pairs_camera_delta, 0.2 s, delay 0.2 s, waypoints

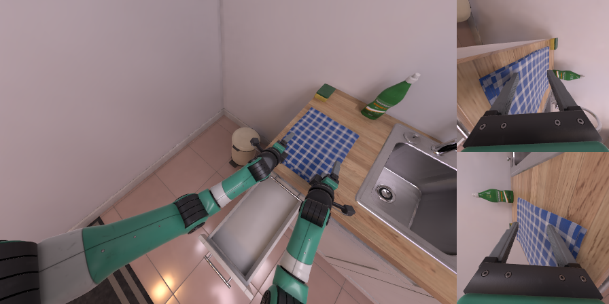R 387 68 579, 63 -41 67, -28 68 68, 61. L 246 -45 637, 63 -41 66, 28 -68 -68, 60. Base. Camera 1503, 0 -46 -89

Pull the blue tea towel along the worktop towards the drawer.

R: position x=+0 y=+3 z=+6 grip=+1 | L: position x=+0 y=+1 z=+2 rotation rx=-0.1 ry=+0.0 rz=+0.0 grip=+1 | base forward=+0 left=+0 turn_left=+0.0
